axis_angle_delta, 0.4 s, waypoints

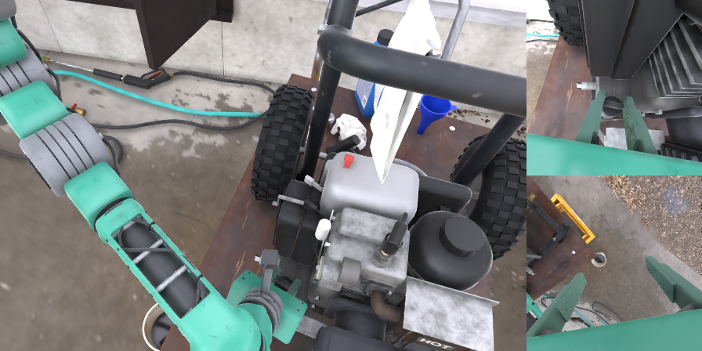R 475 -35 921, 0 0 -100, 0 -100 0, 104. L 518 354 758, -12 72 -68, 98 18 1, 29. Base. Camera 625 111 1447, -34 46 -82, 76 65 5

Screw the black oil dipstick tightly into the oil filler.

right position: 0.0 0.0 0.0; rotation: -0.32 -0.94 0.14 0.1
left position: 0.4 0.0 -0.1; rotation: 0.00 0.00 -1.00 24.7; gripper: 0.0
base: 0.0 0.0 0.0
